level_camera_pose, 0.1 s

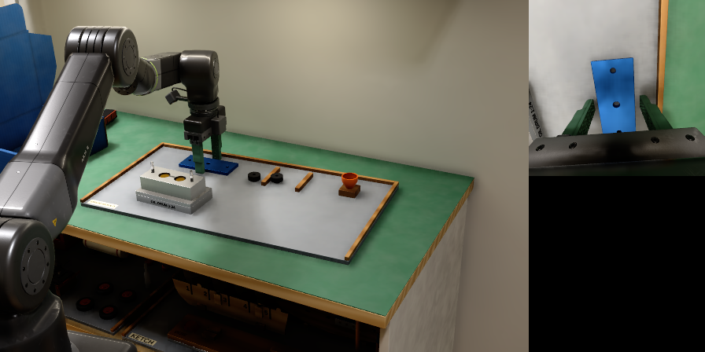R -156 698 1491, 0 100 0, 44 0 90, 66. Camera 720, -2 44 90, 100 4 0
R461674623500600500544500590066

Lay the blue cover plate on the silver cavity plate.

R461674623500600500544500590044
